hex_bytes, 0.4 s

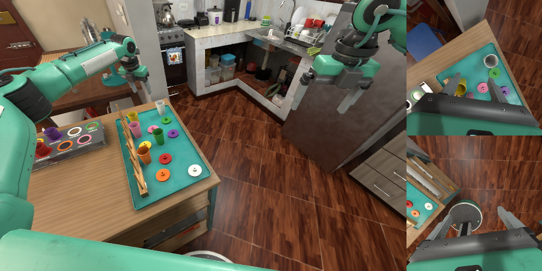R 306 255 350, 0 100 0, 99 0 -13, 110. L -297 411 692, 3 99 13, 97 0 -23, 65. Base. Camera 580, 0 72 69, 100 0 0

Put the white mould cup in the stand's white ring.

80080C80380080080000098BA51AA77F484083C681800800800
